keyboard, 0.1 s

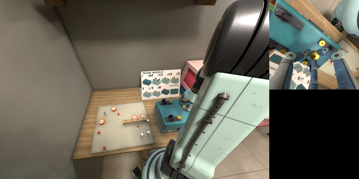R 336 495 350, -2 100 0, -97 -2 -24, 21, tips 0 -18 146, 16 9 146, -17 10 146. Base. Camera 757, 0 69 72, 100 0 0

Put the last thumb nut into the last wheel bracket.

> d23 f5 s5 q1 x15
